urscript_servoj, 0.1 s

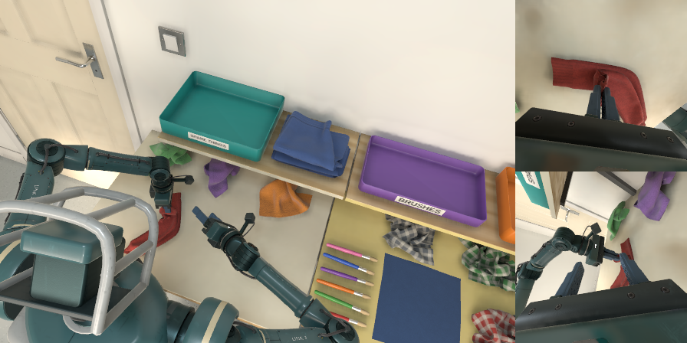R joints 44 56 -68 131 -153 21 -91, 418 -33 196, 52 81 -26, 38 -49 -78, 66. L joints 92 31 -114 92 96 -67 -10, 466 135 57, -6 -3 -100, -93 -36 7, 4. Torso joints 324. Base. Camera -83 -305 1167, 59 14 -80, 33 -94 7
servoj([0.7717, 0.9810, -1.1907, 2.2800, -2.6649, 0.3630, -1.5913]) # right
rq_move(102) # right
servoj([1.6103, 0.5333, -1.9954, 1.6018, 1.6690, -1.1724, -0.1758]) # left
rq_move(245) # left
set_torso([0.324])
set_base([0.000, 0.000, 0.0000])

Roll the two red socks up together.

servoj([1.5658, 0.5123, -1.9892, 1.5081, 1.6748, -1.1590, -0.2355]) # left
rq_move(251) # left
